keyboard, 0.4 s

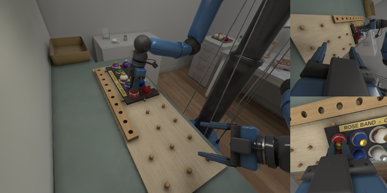R -32 427 556, -15 98 -8, -47 0 88, 23. L 202 345 209, -63 58 51, 13 -57 81, 75. Base. Camera 511, 4 66 75, 100 -7 0

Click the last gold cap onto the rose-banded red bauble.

R> d1 r8 x23
